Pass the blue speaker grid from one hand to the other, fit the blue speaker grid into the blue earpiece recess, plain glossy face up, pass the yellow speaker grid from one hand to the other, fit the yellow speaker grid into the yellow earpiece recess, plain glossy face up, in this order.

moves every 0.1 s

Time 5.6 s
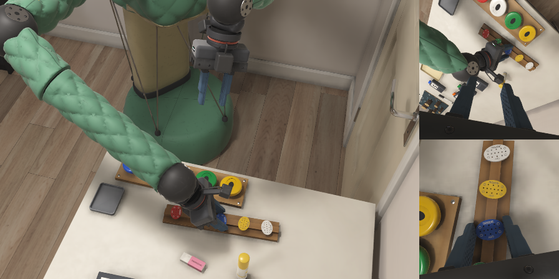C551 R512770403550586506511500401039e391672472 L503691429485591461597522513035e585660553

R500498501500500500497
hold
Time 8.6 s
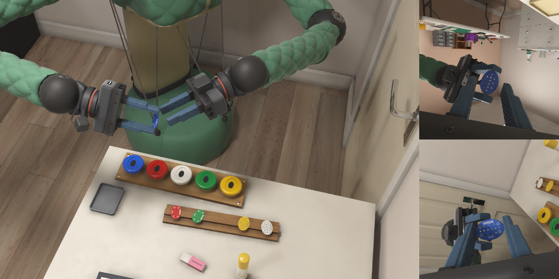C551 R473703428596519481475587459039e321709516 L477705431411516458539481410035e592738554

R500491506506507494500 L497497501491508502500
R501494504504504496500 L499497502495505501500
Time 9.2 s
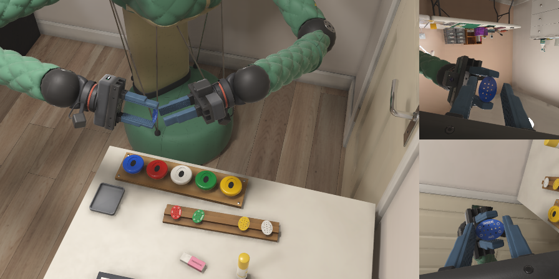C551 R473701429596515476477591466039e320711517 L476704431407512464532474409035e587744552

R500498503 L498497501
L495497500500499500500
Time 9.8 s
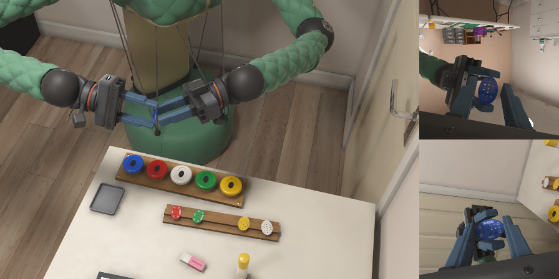C551 R473701429596515476478591466039e320711517 L473704430408512463533474409035e585743551

hold
hold
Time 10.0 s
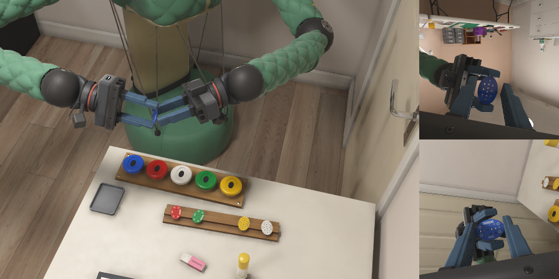C551 R473701429596515476478591466039e320711517 L472703430408512463533474409035e585742551

L500498502500499500489
hold
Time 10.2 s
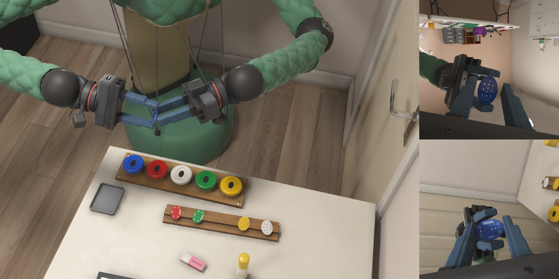C551 R473701429596515476477591466039e320711517 L472703430408512463534475409035e585742551

L500498502500500500500
hold
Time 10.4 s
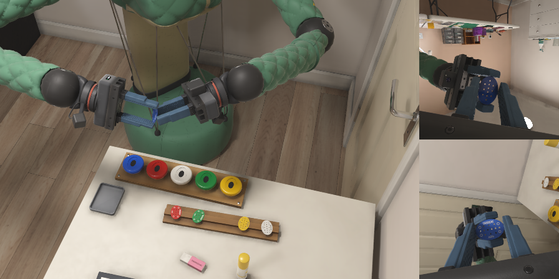C551 R473701429596515476477591466039e320711517 L472703430408512463534475409027e585742551

hold
L500498501500500500496
hold
hold
R500497503500500500511
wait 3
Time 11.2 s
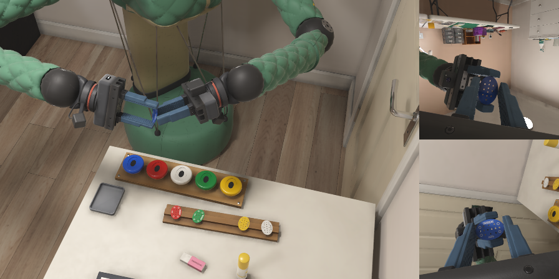C551 R473701429596515475477591466039e320711517 L472703430408512463534475409027e585742551

hold
hold
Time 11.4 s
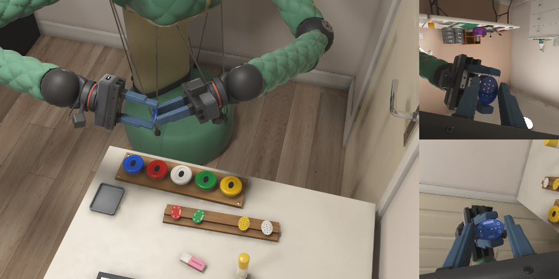C551 R473701429596515475477591466050e320711517 L472703430408512463534475409027e585742551

hold
hold
R500498502 L501498502
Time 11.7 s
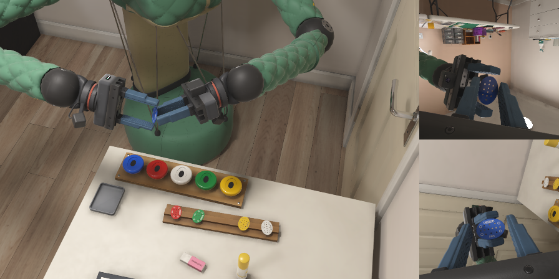C551 R473701429596515476477591466050e320711517 L472703430408512463534475409027e585742551

R497497501 L502499503
R492496499 L504500504
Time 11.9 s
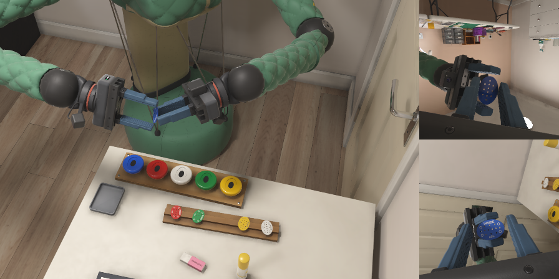C551 R472701429596515476477591466050e320711518 L473704430408512463534475409027e585742551

R484498495498499502500 L507502505498502498500
R479501489497498503500 L509505507495504495500
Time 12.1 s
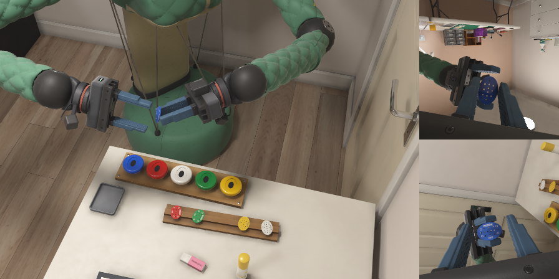C551 R468701427596516476476590464050e319713519 L474704431408513464531472409027e586743552

R478509484496497505500 L508509509493507491500
R479516480495496507500 L506512510492509488500e498493497
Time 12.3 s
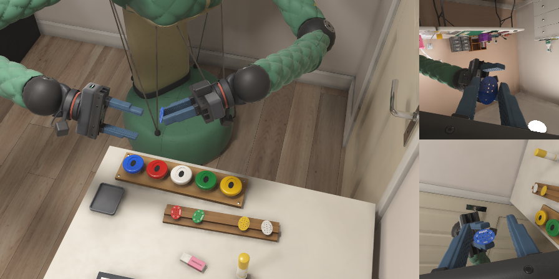C551 R463704423596519478474588461050e319714519 L476707433407518468524465410027e587743552

R482522477494495508500 L503514511491510486500e498489496
R486524477494495507500 L500514511490509486500e496491495
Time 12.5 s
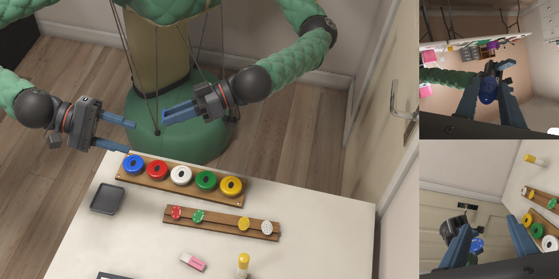C551 R460708419595523480471586457050e319713518 L476710434407524472516458411027e588741552

R489526479494495507500 L497514510490509487500e494491494
R490527479494495508500 L495515510490510487500e492491493
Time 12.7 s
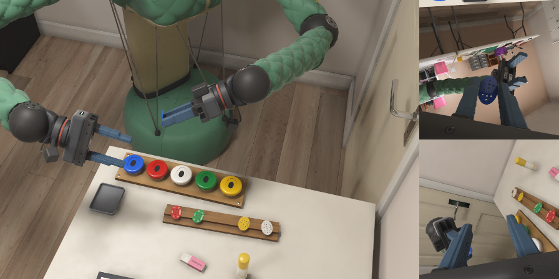C551 R457716412595528484468581451050e320711516 L476714436408532478503449414027e588739551

R493526481495496508500 L493513510490509487500
R495525482495496508500 L493513510490509486500
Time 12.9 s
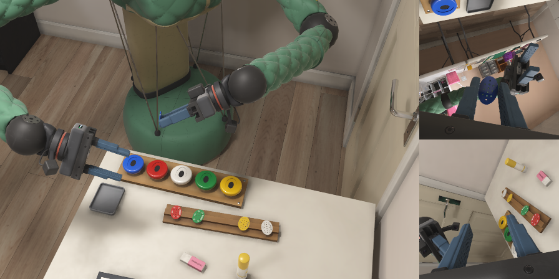C551 R456721409594531485466578448050e322707514 L474717438409537480495444417027e587737551

R497519486494495508500 L493513510490509486500
R498514490494495507500 L492513510491509487500
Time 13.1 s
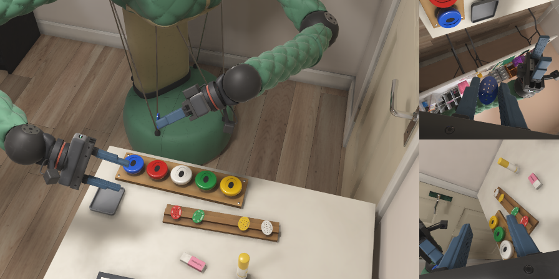C551 R455725405592536487463574444050e324703511 L473720440412545483483439422027e587735550

R498510494495497506500 L491513510490510486500
R499505498497498505500 L491513509490510486500
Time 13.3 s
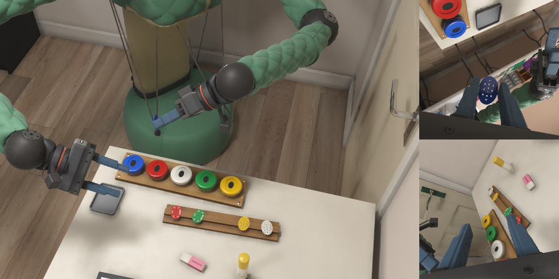C551 R455729403591540488461570440050e326700510 L470724442417555486468435431027e586732549

L491513508490509487500
L491513508491509487500e490487493
